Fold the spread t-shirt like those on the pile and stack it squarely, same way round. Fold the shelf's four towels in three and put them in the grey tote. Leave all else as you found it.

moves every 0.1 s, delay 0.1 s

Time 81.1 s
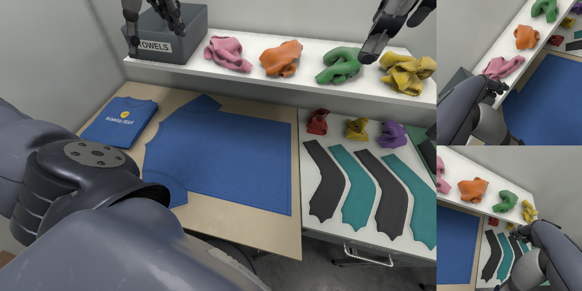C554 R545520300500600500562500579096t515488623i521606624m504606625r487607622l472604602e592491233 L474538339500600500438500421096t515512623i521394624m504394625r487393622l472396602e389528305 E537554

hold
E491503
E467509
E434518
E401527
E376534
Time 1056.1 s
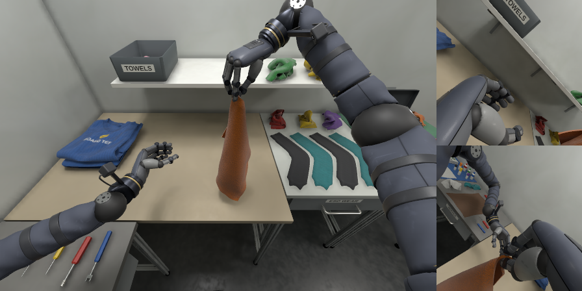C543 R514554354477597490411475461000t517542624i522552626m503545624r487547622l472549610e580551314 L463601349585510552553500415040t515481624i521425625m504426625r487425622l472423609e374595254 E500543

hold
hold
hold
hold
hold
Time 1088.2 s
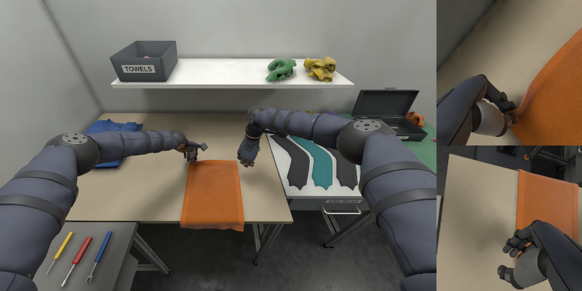C543 R542640377527585544455552428021t515529625i521565625m504565626r488565622l472568610e577561314 L473657389497599490474490404000t516460624i522450626m507452626r487453622l472451609e423568314 E500543

hold
hold
hold
hold
hold
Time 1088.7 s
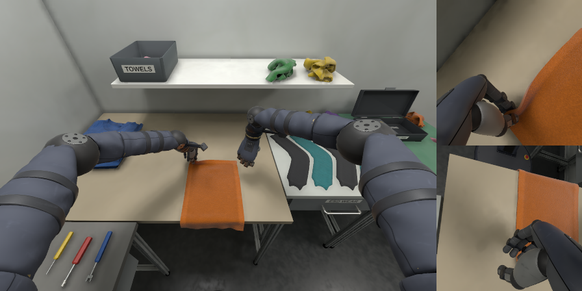C543 R542640377527585544455552428021t515529625i521565625m504565626r488565622l472568610e577561314 L473656389497599490474490404000t516460624i522450626m507452626r487453622l472451609e423568314 E500543

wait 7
Lt503472486i498517492m498508495r500497500l500498500
Lt501489495i499500499m498497498r500494499l499492501
Lt500507500i500489500m499487500r499485500l499485501
Lt500513500i501486499r500484500l500484500
Lt499516501i500488498m500484500
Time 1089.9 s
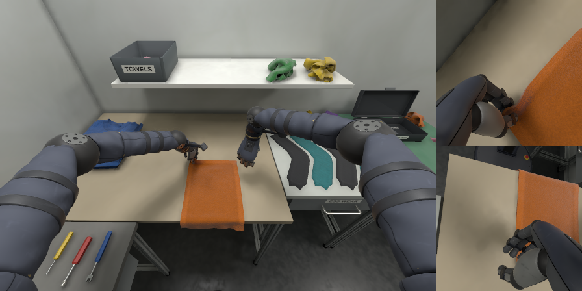C543 R542640377527585544455552428021t515529625i521565625m504565626r488565622l472568610e577561314 L473657389497599490474490404002t516461623i521443626m504445625r487444621l471440610e423568314 E500543

Lt499510501i500492499m500491500r501493500
Lt500503500i500498500m499495500
Lm500500501
Lt500498500
Lm500501500
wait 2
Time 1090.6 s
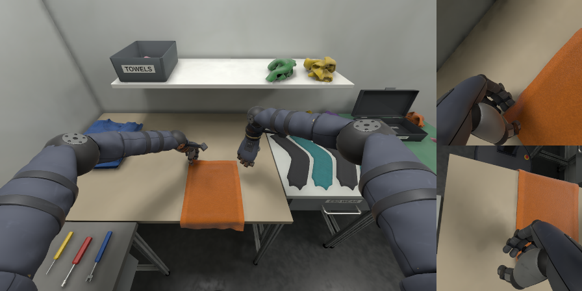C543 R542640377527585544455552428021t515529625i521565625m504565626r488565622l472568610e577561314 L473656389497599490474490404023t515472624i521434625m504435626r487434622l472432609e423568314 E500543

R500498499499502501500t500494500i500505500m500505500r500505500l501505500e500497500 L500499500t500507500i500494500m500493500r500494500l500493500
R500496499498505502500t500486500i500514500m500513500r500510500l500513500e500496500 L500497501501500500500t500515500i500486500m500485500r500489500l500487500e500495500
R500494498497509504500t500481500i500519500m500518500r500517500l500517500 L500495501502500499500t500518500i500482500m500485500r500483500l500483500
R500492497495512506500r500515500 L500493501i500487500m500487500r500488500l501488500
R501492496494514507500l500508499 L499493501502500499500r500491500l501493499
R500491495494515507500i500502500 L499492502
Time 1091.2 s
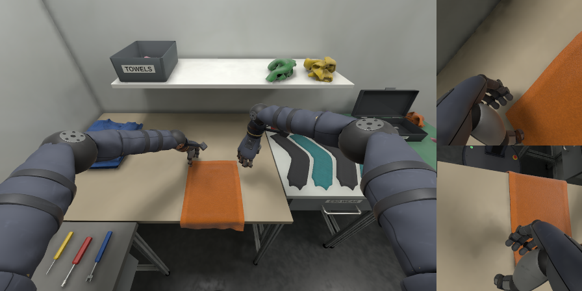C543 R542638376527589537443546431055t515512625i521582625m504582626r487581622l472584610e578560314 L473655389498600492474492404055t515488624i521417625m504419625r487419622l472416610e423566314 E500543

R500491494493516507500 L499492501502500500500r500498500
R501492494493516508500 L500491500503500499500
R501493493494516508500 L499491500503500499500
R501494493494516508500e514498495 L499492499502500500500
R501495493493516508500 L499492499502500500500
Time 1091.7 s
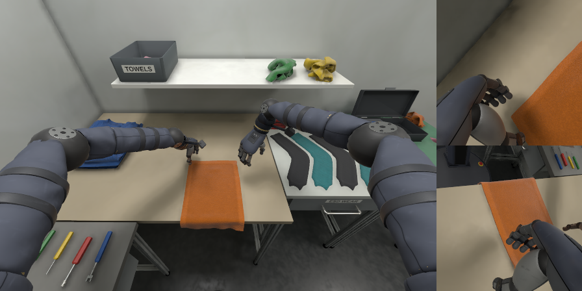C543 R542634372522596518420529447061t515509625i521584625m504584626r487585622l472587609e584561313 L472650390500600497474497404060t515491624i521416625m504416625r487415622l473413609e420563314 E500543

R501496492494516508500 L499492499503500499500
R501499490496516509500 L498492498505500498500
R501499490499516511500 L498492496507501498500e487493495
R501500489500515512500 L498492491509501498500
R501500488501515511500 L498491486510500497500
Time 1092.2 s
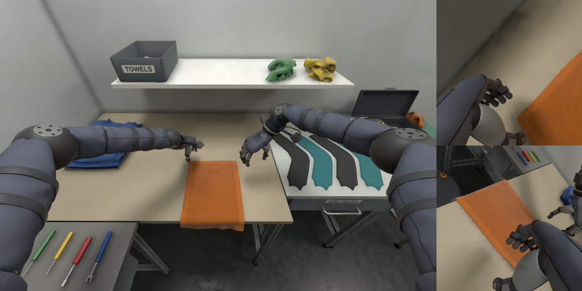C543 R542633367509599505404510473061t515509625i521584625m504584626r487585622l472587609e595562308 L472646389502600505474505404060t515491624i521416625m504416625r487415622l473413609e415561312 E500543

R500500487501516511500 L497491483509500497500
R498499487501515512500 L497491481509501497500
R499500486501515512500 L497491477510501497500
R499500486501515511500e526504477 L497492475510501497500e474512482
R499500485501515511500e525503476 L496491473510501497500
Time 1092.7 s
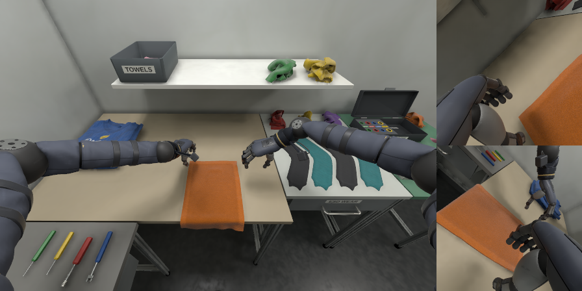C543 R540633360489599508401489501061t515509625i521584625m504584626r487585622l472587609e611566296 L470642381507597523474524406060t515491624i521416625m504416625r487415622l473413609e401566304 E500543

R498500484502516512500e523505476 L497492471510501498500
R497501483501516512500 L497493470510500498500
R497501482501515511500 L497494469509500497500
R498501482501515511500 L497496469509501497500
R497501482501515511500 L497497469510501497500
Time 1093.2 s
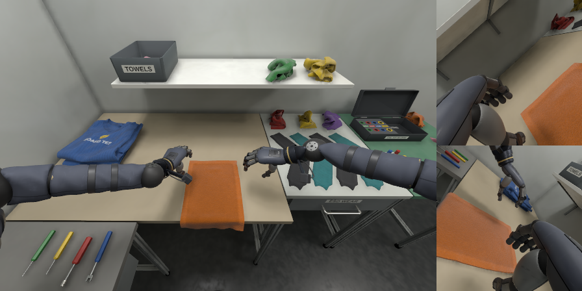C543 R538632352472595516410468529060t515509625i521584625m504584626r487585622l472587609e623568284 L468636366512591540475542413060t515491624i521416625m504416625r487415622l473413609e388572293 E500543

R497501481501515512500 L498498469510501497500e487511481
R497501480502515512500 L498499470509501498500
R496503478505515510500 L499502470510500498500
R495505476509514509500 L499504470510500497500
R494508474510514508500 L499508468510500497500
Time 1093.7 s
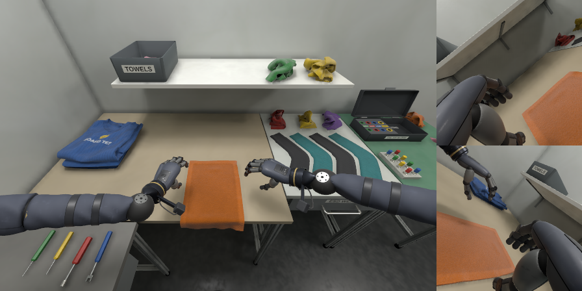C543 R536633342459586530430450550061t515509625i521584625m504584626r487585622l472587609e630573270 L467635350517581556476558422060t515491624i521416625m504416625r487415622l473413609e381580283 E500543

R495512473510514508500 L499511467510500497500e498518485
R493515472511514509500 L500514465510500497500e500518487
R493518470511514509500 L500515465510501497500e502520486
R492520469510514509500 L500517464510501497500e503521487
R492523468510514508500 L500520463511500497500e506524488
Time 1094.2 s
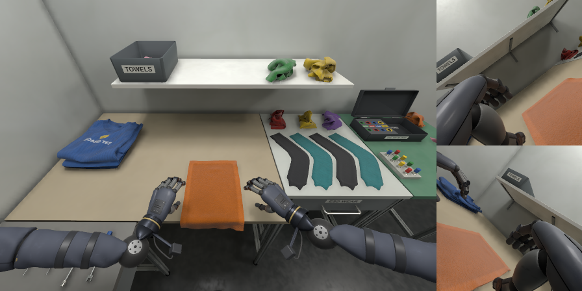C543 R533639328458571557453430554061t515509625i521584625m504584626r487585622l472587609e630590255 L467640332521568570480573435060t515491624i521416625m504416625r487415622l473413609e379590274 E500543

R492525467510514508500 L500521463511500497500e508525488
R492526466510514508500 L499522463510500497500e510525488
R493528466511513508500 L499525463510500497500e513526489
R493530466511512507500 L499528464511500497500
R494532468511511505500 L499531468511500497500
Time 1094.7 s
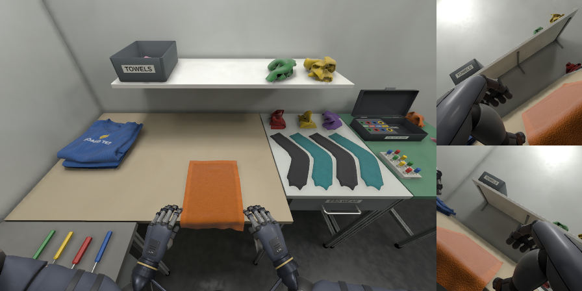C543 R529650312465554576476416549061t515509625i521584625m504584626r487585622l472587609e620609247 L466650314524553581485585449060t515491624i521416625m504416625r487415622l473413609e384603267 E500543

R494533471510509503500 L499532472509500497500
R496527478507506502500 L499525479507501498500
R497519486504504502500 L500517486505500499500e509515486
R499510494502502501500 L500509493e504509488
L500504498500500500500
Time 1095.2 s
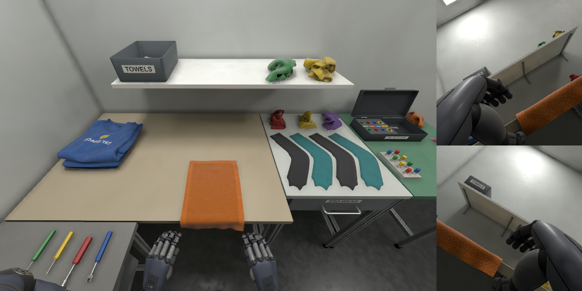C543 R527665298474537589490407536061t515509625i521584625m504584626r487585622l472587609e605624239 L466664300528537589489593465060t515491624i521416625m504416625r487415622l473413609e393616260 E500543

hold
L500500501
hold
hold
R499501501500501500500 L500500501500499500500
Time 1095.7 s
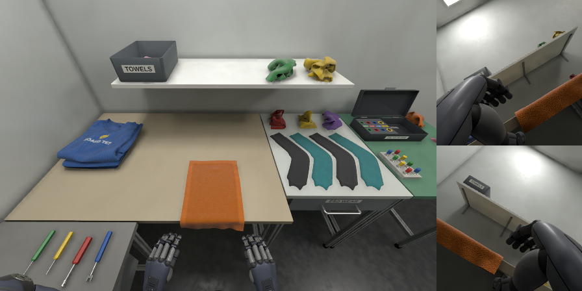C543 R526667297475536590491407535061t515509625i521584625m504584626r487585622l472587609e604625239 L466666299528536589489593465060t515491624i521416625m504416625r487415622l473413609e393617259 E500543

R498502502501501500500 L501502501501499500500
R497502503502502500500 L503504502502498499500
R495503504502502500500 L504504503502497499500
R494504505502502500500 L505505504502496500500
R494504506503503501500 L505505505503496500500
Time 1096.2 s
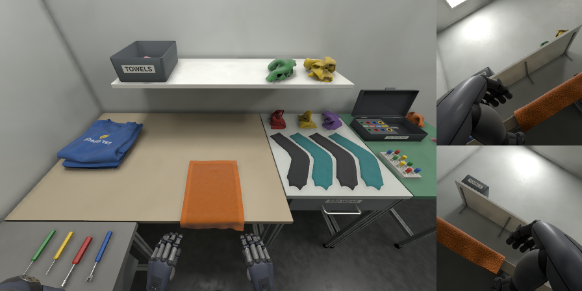C543 R525668298478534591492406533061t515509625i521584625m504584626r487585622l472587609e602626239 L467667300524534591491594467060t515491624i521416625m504416625r487415622l473413609e396619259 E500543

R495504506503503501500 L505505506503496499500
R495504507502503501500 L505505507503496499500e511509495
R496503508503503500500 L504504508503496500500e509509493
R496503508503503500500 L503504508502496500500e509508494
R497502509503503501500 L503503509502496499500e509507495
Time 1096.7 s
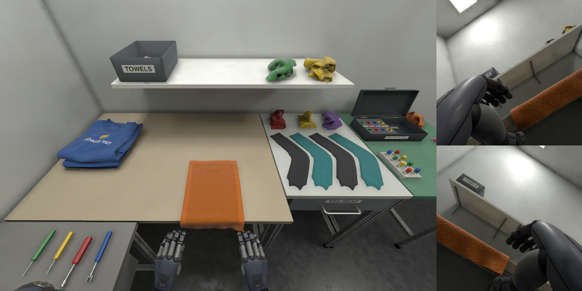C543 R522670302483528594494404528061t515509625i521584625m504584626r487585622l472587609e595630240 L469669304518528594494596472060t515491624i521416625m504416625r487415622l473413609e402624257 E500543

R497502509502503501500 L503503509503496499500e510507495
R498501509502503500500 L502502510503496500500e509506495
R499501510502502500500 L501501510502497500500e507505496
R500500511 L500500511
R500500511 L500500513
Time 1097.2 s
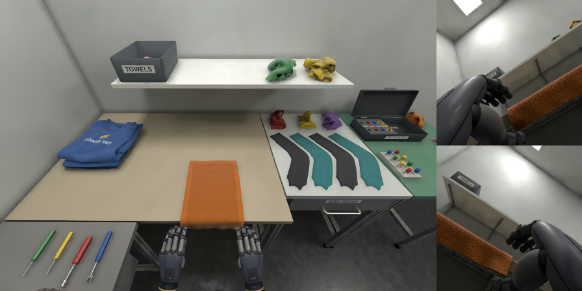C543 R521670308487524596497403524061t515509625i521584625m504584626r487585622l472587609e589633242 L470671309512524596497597476060t515491624i521416625m504416625r487415622l473413609e406627255 E500543

R500500511500501500500 L500500515
R500500512 L501500515
R500500513500500500500 L500500515
R500500514 L500499515
R500499514e499499511 L500499516
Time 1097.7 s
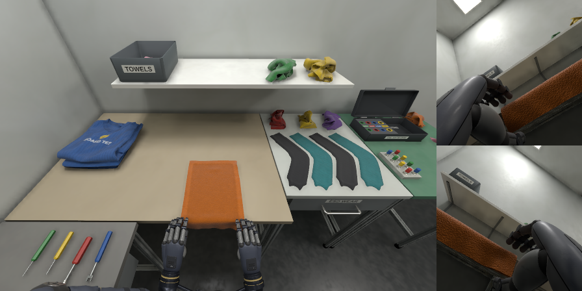C543 R522670314487524596497403524061t515509625i521584625m504584626r487585622l472587609e588633244 L470671317512524596497597476060t515491624i521416625m504416625r487415622l473413609e407627257 E500543

R500498514 L500498515
R501494509 L500494508
R500492500 L500491499
R500493493 L500493490
R500495489 L500496486
